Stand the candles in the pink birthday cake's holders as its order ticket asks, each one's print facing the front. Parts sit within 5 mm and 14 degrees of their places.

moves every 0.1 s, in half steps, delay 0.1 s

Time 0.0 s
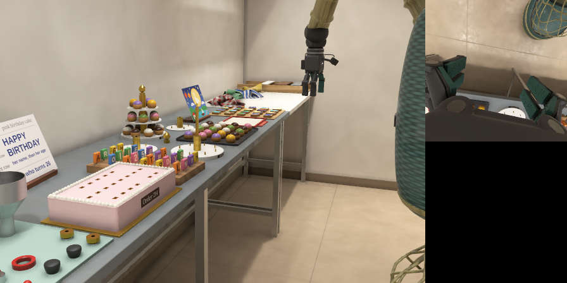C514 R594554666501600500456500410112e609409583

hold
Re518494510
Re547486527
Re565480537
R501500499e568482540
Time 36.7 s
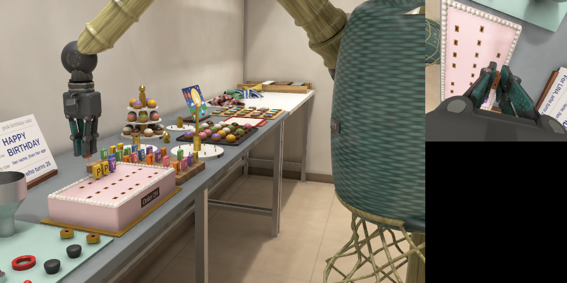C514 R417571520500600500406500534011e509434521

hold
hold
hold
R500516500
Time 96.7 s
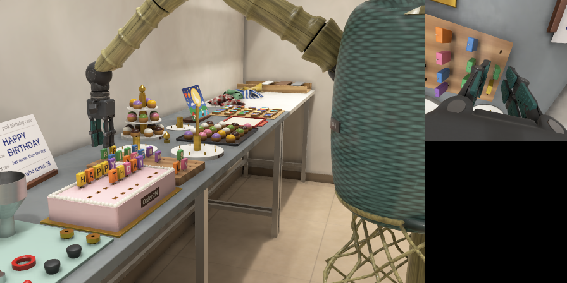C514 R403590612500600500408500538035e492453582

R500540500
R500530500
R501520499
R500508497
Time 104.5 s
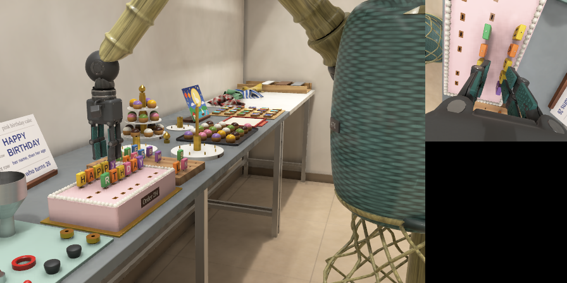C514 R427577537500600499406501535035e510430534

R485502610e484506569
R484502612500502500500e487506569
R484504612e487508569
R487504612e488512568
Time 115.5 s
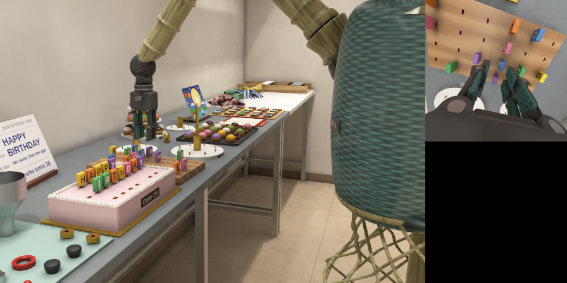C514 R440583616500600499407500538035e514431593

R503522523
R501514510
hold
R501500499
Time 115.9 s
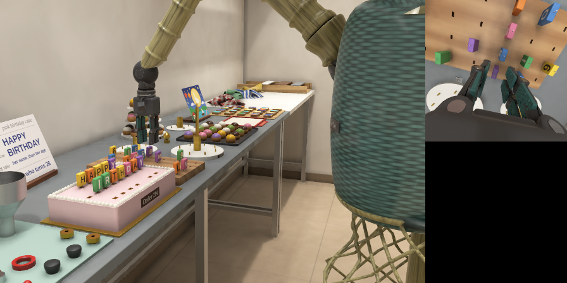C514 R441588622500600499407500538035e512434597

hold
hold
R500514500
R500530500
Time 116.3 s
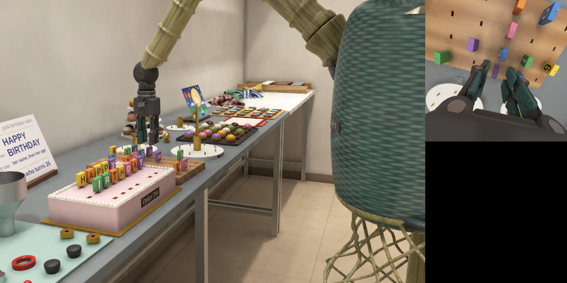C514 R441588622500600500407500538035e512434597

R500540500
R500540500
R501532499
R501520499
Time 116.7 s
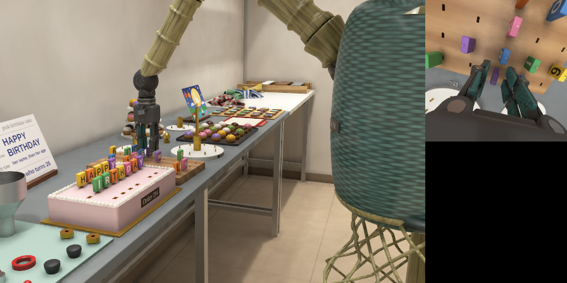C514 R441594622500600500407500538035e508439598

R500508497
hold
hold
R500498500500500500466
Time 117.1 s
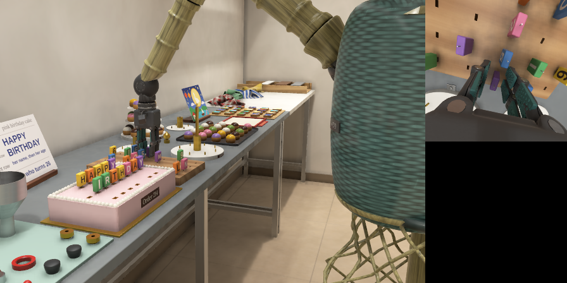C514 R441598622500600500407500538035e506441598

hold
hold
hold
R501500499
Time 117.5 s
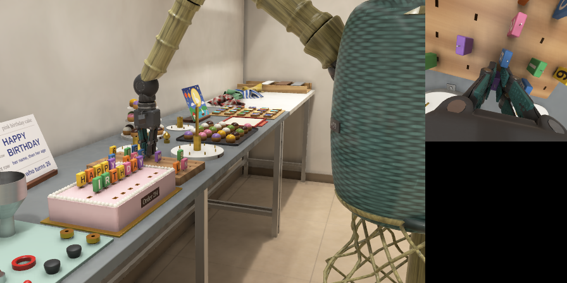C514 R441598622500600500407500538012e507441598

hold
R501496499e503498506
R501482499e510490504
R501464499e520478497
R501434496e531460489
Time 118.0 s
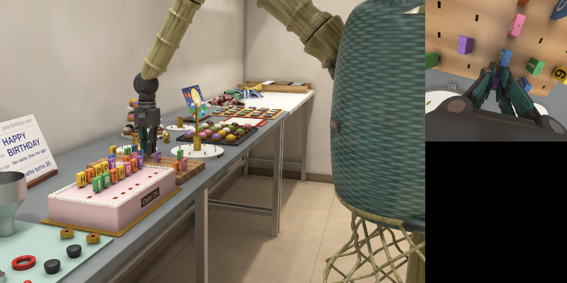C514 R441596622500600500407500538011e507440599

R501408490e543446480
R499400470500498500500e544440465
R496408448e537446452
R491436419e522458439
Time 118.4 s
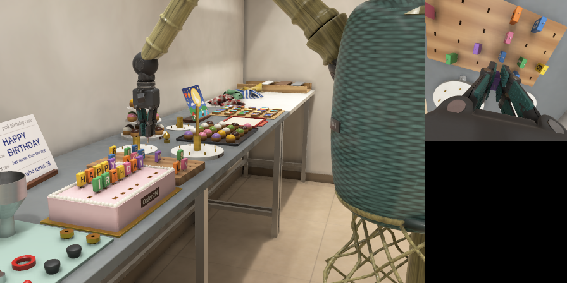C514 R441578618499600500407499537011e516430595

R488466400e505474431
R486488390501498499500e493486428
R485496388
R486500387
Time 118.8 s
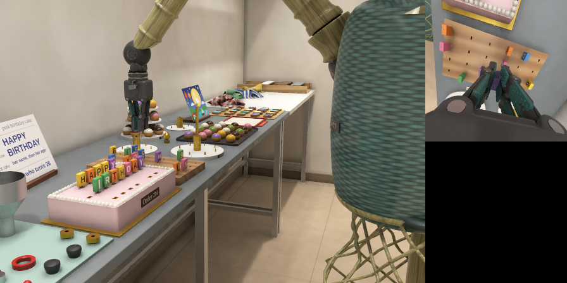C514 R438571599500600500407500537011e518423580

R488500385
R488500388
R488498388499498501500e495500438
R486498387e496502439
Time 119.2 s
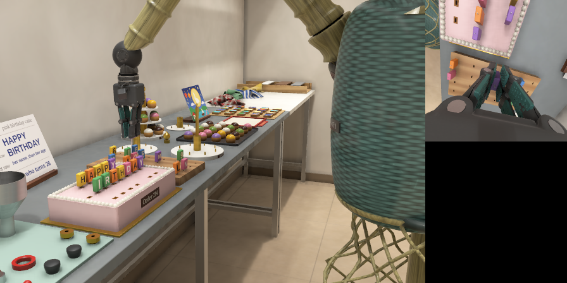C514 R435571572500600501407500536011e515422563

R488498388e495504435
R486500387e495508432
R486500387e496510431
R488502388500498500500e498512432
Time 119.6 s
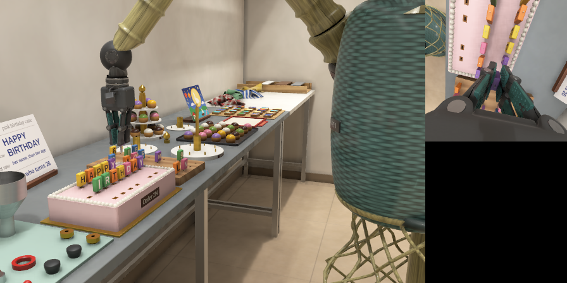C514 R432571548500600500407500536011e514423548

R488500388
R486500390
R486498392
R489498401
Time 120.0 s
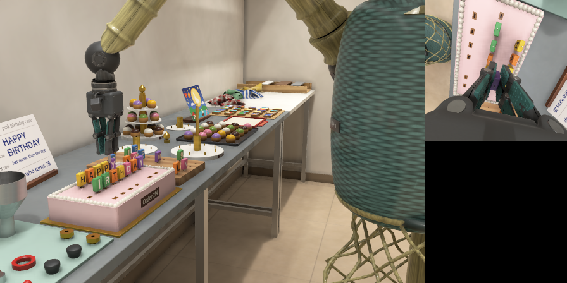C514 R430571527500600501406500535011e514426532

R491500414499498501500
R493502431
R493500448
R495500463499500499500
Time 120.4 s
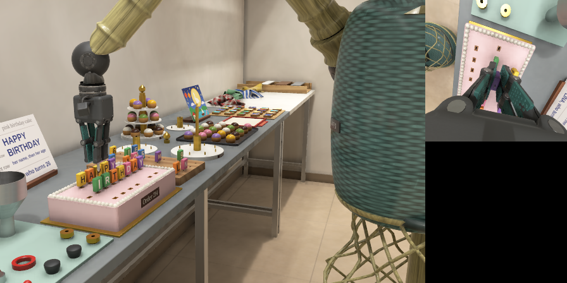C514 R428571508500600500406500534011e515429520

R496498476
R500500489e497502503
hold
hold
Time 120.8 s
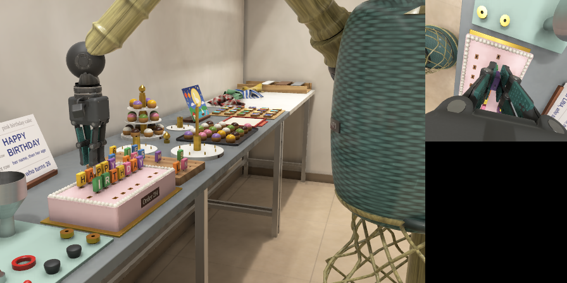C514 R427572502500600500406500534011e514431518

R500498500
R499500499
R494504486e493504507
R490508473e484510510
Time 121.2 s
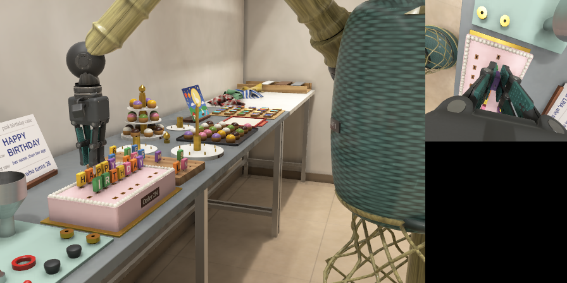C514 R427572502500600500406500534011e514431518

R487518467e483518500
R489528469e483524489
R494536480e483524486
R497540492e482522490
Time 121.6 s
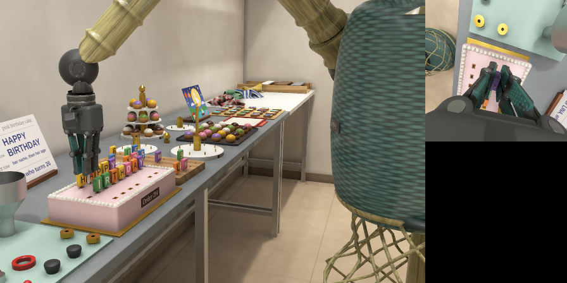C514 R425575496501600500406501534011e510435518

R500538500e483518497
R501530504e489514500
R501526504e492512500
R503524503e490512499
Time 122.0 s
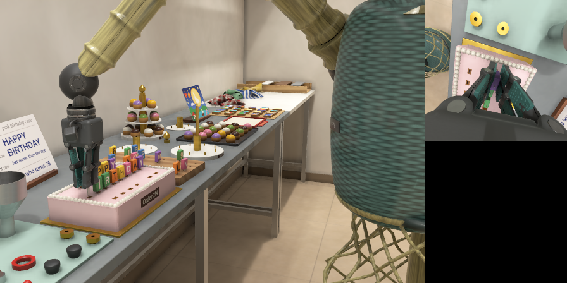C514 R424584495500600500406501534011e507439517

R500522500e490512499
R500522500
R500514500
hold
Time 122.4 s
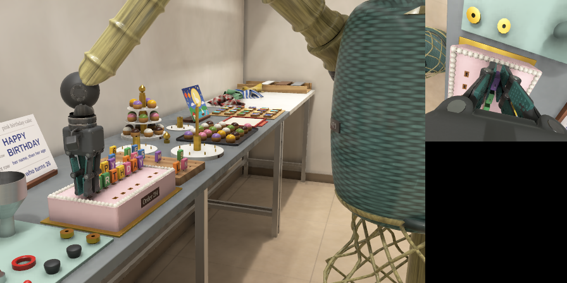C514 R425589495500600500406500534011e505442516

hold
R500500500501500501523
hold
hold
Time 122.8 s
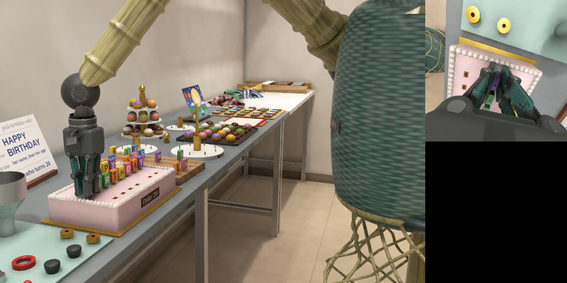C514 R425589495500600500406500534012e505442516

hold
hold
hold
R501492499
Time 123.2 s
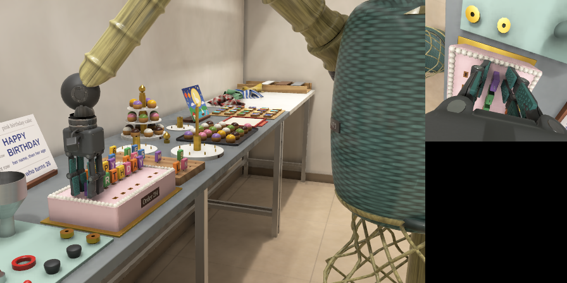C514 R424589496500600500406500534035e505442515

R501478499
R500458508
R497442528
R493446558
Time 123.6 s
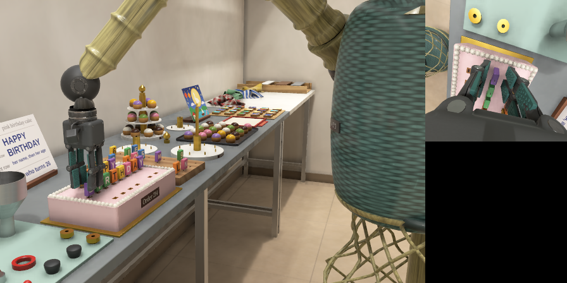C514 R424583497500600501406500534035e507439516

R490470586499502499500
R487492603e487488575
R485502610e483494579
R485504610
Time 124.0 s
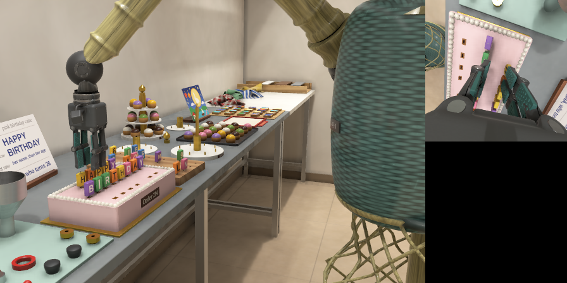C514 R422577513500600500406500535035e508434528

R485502610500502500500
R487502609
R485502610
R485502610e490504569
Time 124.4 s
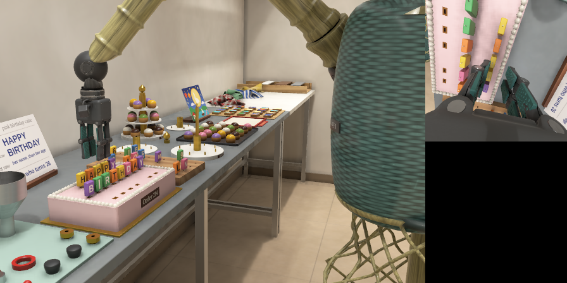C514 R419578539500600499407500536035e504433543

R487502609501502501500e491506571
R487502609e493508569
R487502609e493510566
R487502609e493512566
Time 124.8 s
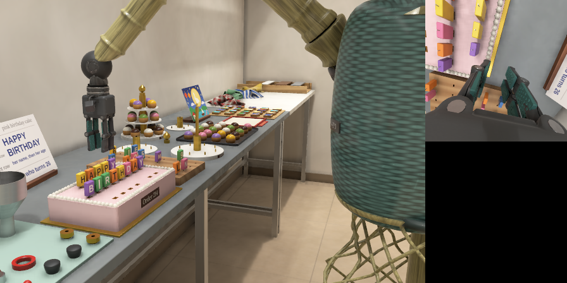C514 R416578563499600499407500536035e503435559

R487502609501502499500e493516566
R484502609
R484502609
R487502609
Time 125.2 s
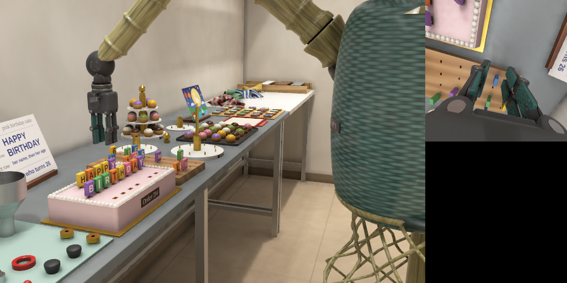C514 R412579587500600500407500537035e501438574

R487504609
R487510603e495530566
R487518592
R490524578
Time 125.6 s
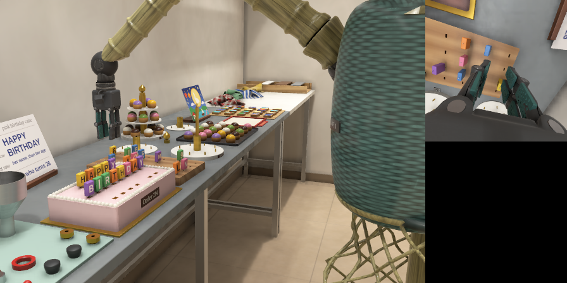C514 R409580610500600500407500537035e500444588

R493528558
R496526538
R497522523
R499514510
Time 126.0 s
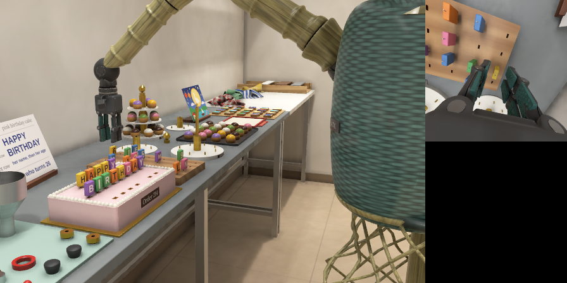C514 R408586621500600500407500537035e498451596

R500504503
hold
R501498499
hold
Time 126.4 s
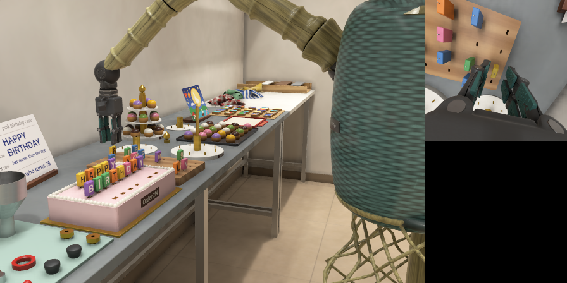C514 R408588623500600500407500537035e498452597

R501508499
R501522499
R501534499
R500540500
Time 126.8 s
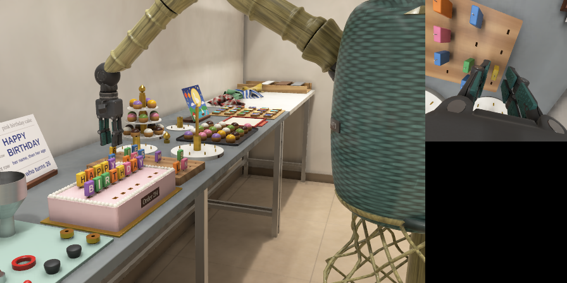C514 R408591623500600500407500537035e497453597

R499536499
R499526499
R501514499
hold
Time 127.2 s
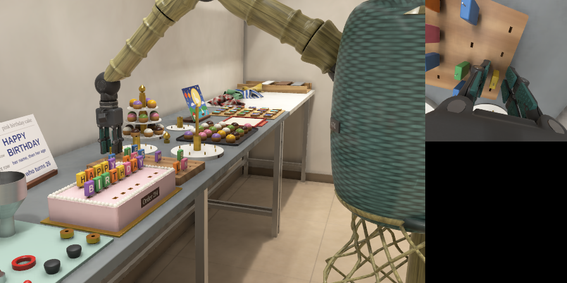C514 R408598623500600500407500538035e494458597

hold
R500498500500500500466
hold
hold
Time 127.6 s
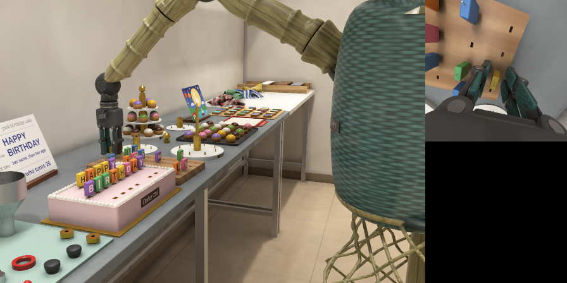C514 R408598623500600500407500538025e494458598

hold
R500496497
R500482497
R501464499
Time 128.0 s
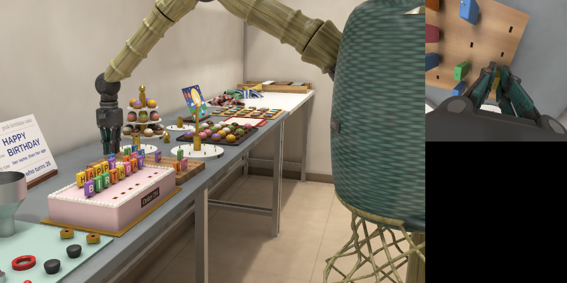C514 R408598623500600500407500538011e494458598

R503434497e525460503
R507412493
R517402477
R530410456
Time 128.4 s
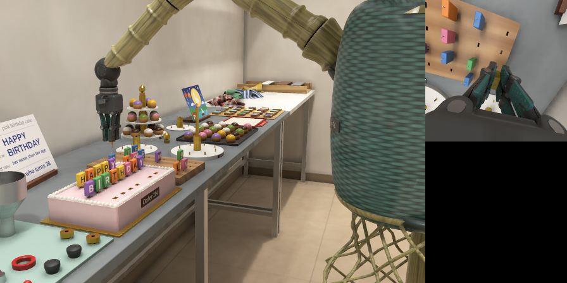C514 R409583622500600500407500537011e499450597

R543434432500498500500
R553462414
R558486408e531448452
R558496406e529456452
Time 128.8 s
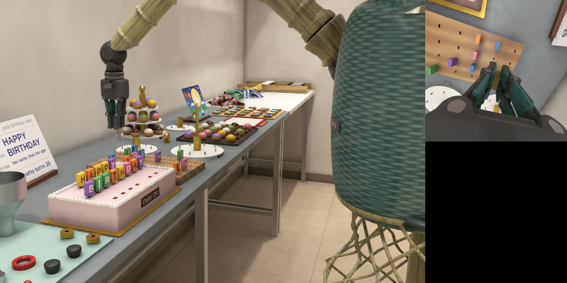C514 R417571610499600500407499537011e507435588

R560500404499498499500e527460451
R560500404e526462446
R561500406e524466445
R560500404e524468445
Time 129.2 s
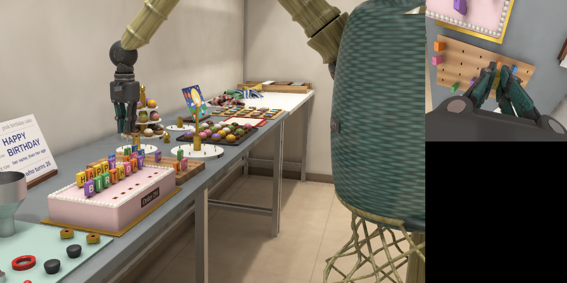C514 R431571587499600500407499536011e514426577

R560502404499498499500e524470445
R560502407e526472444
R560502407e527476445
R557500410e529478446
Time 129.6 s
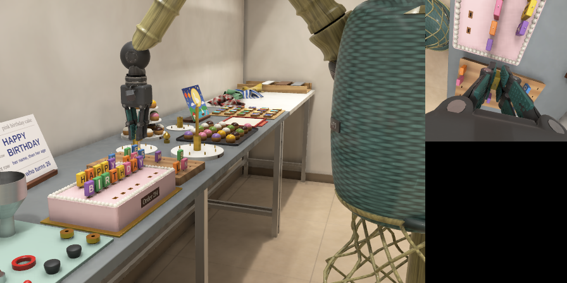C514 R444571567500600500406500535011e519419564

R551500418500498500500e524480451
R544500428
R537500444
R527500456
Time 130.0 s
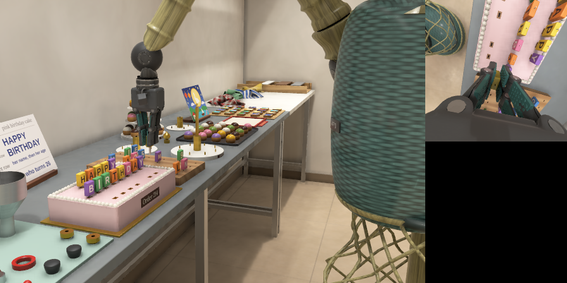C514 R454572549499600500406499534011e524415552

R520500469
R513500479
hold
hold
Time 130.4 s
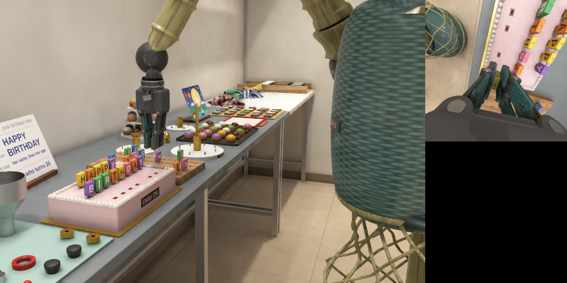C514 R458572544499600500406499534011e527413547

R500500500
hold
R500502500
R500518503
R499534504
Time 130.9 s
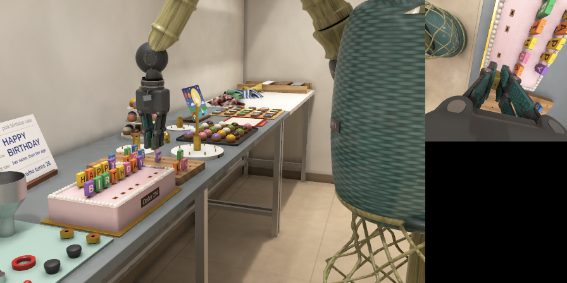C514 R458572543500600500406500534011e527413547

R500542503
R500540500
R500534500
R500526500
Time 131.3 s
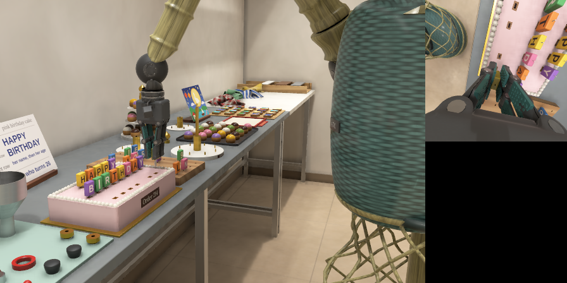C514 R458580544500600500406500534011e521418547

R500524500
R500524500
R501524499
R500522500e483514506
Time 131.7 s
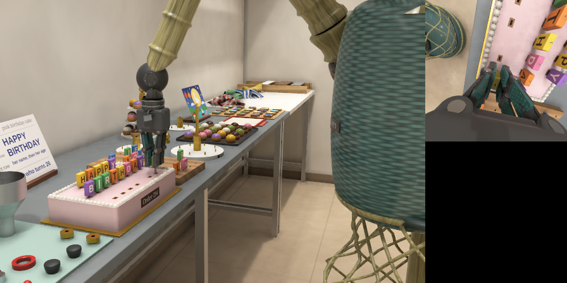C514 R458585544500600500406500534011e517421547

R500512500e490508507
hold
hold
hold
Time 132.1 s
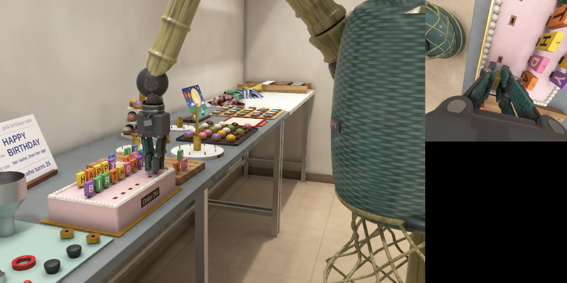C514 R458588544500600500406500534011e515423548

R500504500500500500523
hold
hold
hold
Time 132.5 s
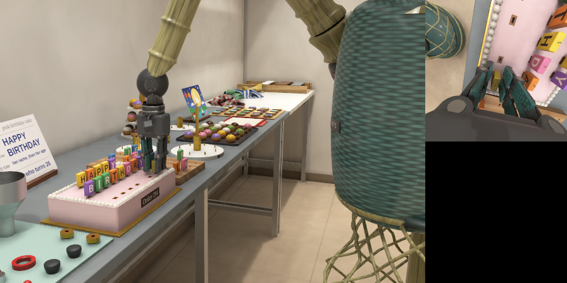C514 R458589544500600500406500534033e514423547

R501496499
R501486499
R499472501
R494454514
